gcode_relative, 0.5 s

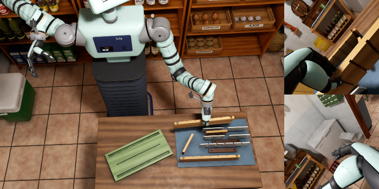R 319 -249 618, 77 60 -23, 49 -78 -38, 81, tips 13 -10 103, 18 89 104, 3 90 105. L 419 451 186, -2 8 -100, -100 0 2, 9, tips 13 -27 104, 17 -49 105, 4 -49 105. Base. Camera 910 164 1487, -45 -2 -89, 3 100 -4

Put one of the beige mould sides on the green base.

T1 G91 G1 X1.5 Y-0.9 Z-0.5
T2 G91 G1 X84.5 Y-87.4 Z-0.5 A-0.9 B3.3 C5.9 S0.0
